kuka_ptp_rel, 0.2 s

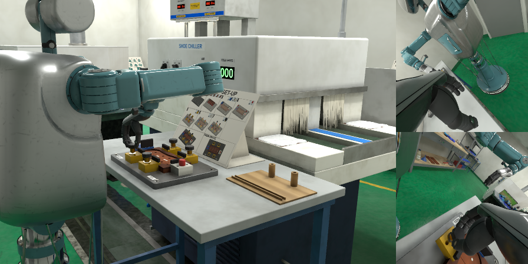R joints 102 20 -104 107 93 -40 -4, 395 55 86, 0 -1 -100, 1 100 -1, 23, tips 14 28 124, 24 66 125, 6 66 124. L joints 89 70 -75 77 122 -106 -101, 419 423 152, 0 0 -100, 43 90 0, 64, tips 15 -7 124, 21 -87 126, 4 -86 125. Torso joints 294. Base. Camera -454 -997 442, 74 64 -23, 66 -75 1

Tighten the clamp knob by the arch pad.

R: PTP_REL {A1 -2.27, A2 0.91, A3 3.00, A4 6.16, A5 -19.76, A6 -6.66, A7 28.86}
R: GRIP(8.8)
L: PTP_REL {A1 0.31, A2 0.10, A3 0.15, A4 0.25, A5 0.09, A6 -0.22, A7 0.34}
L: GRIP(64.6)
SET_torso({t1 -2.2})
